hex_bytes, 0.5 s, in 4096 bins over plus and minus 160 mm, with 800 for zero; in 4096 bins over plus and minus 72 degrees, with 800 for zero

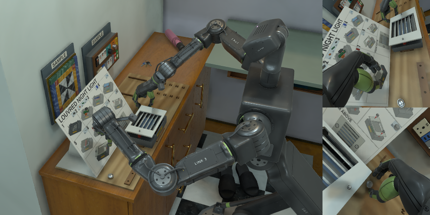R -64 1126 1496, 0 100 0, -100 0 8, 34, tips 15 22 124, 24 71 125, 6 71 125, -10 40 66, -21 39 60. L -187 1037 1151, 0 100 0, 18 0 -98, 24, tips 15 -27 124, 23 -66 125, 7 -66 125, -10 -40 66, -21 -39 60. Base. Camera 1181, 1 61 80, 100 -2 0

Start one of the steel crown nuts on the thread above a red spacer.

803803944800800800A33800800800800800800800800800800800800800800800800800800800800800C03800800800800800800800800800800800800800800800800800800
